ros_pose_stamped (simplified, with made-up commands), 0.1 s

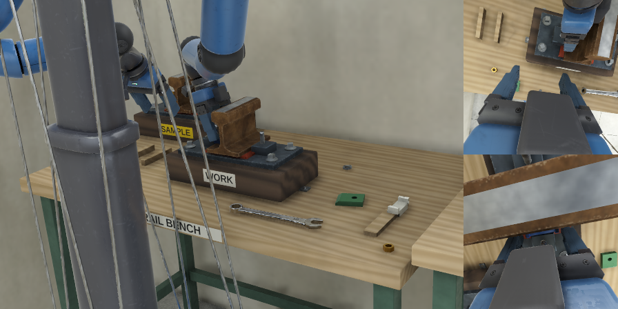R 404 97 123, 0 -32 -95, -100 1 0, 76. L 259 176 220, 52 1 -85, 2 -100 0, 80. Base. Camera -892 -899 631, 75 57 -33, 58 -81 -8
right_pose: {position: {x: 0.4038, y: 0.0969, z: 0.1234}, orientation: {x: 0.696, y: -0.699, z: 0.116, w: 0.117}}
right_gripper: {position: 0.0757}
left_pose: {position: {x: 0.2595, y: 0.1760, z: 0.2199}, orientation: {x: -0.962, y: -0.010, z: -0.271, w: 0.001}}
left_gripper: {position: 0.0803}
base: {forward: 0.0000, left: 0.0000, turn_left: 0.000}

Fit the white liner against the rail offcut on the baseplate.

right_pose: {position: {x: 0.4045, y: 0.1020, z: 0.1473}, orientation: {x: 0.719, y: -0.678, z: 0.104, w: 0.109}}
right_gripper: {position: 0.0797}
left_pose: {position: {x: 0.2595, y: 0.1758, z: 0.2202}, orientation: {x: -0.962, y: -0.010, z: -0.271, w: 0.001}}
base: {forward: 0.0000, left: -0.0001, turn_left: 0.000}
